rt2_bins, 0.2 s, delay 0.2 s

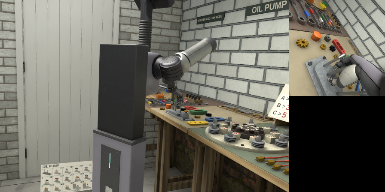R 375 -14 907, 2 1 -100, 98 -21 2, 21, tips 13 22 104, 18 57 106, 3 56 105, -10 57 102. Base. Camera -951 -794 1203, 78 61 -16, 62 -78 6

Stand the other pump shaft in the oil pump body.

0 134 117 157 128 128 128 186 128 128 128 128 128 128 128 128 128 128 128 128 128 128 128
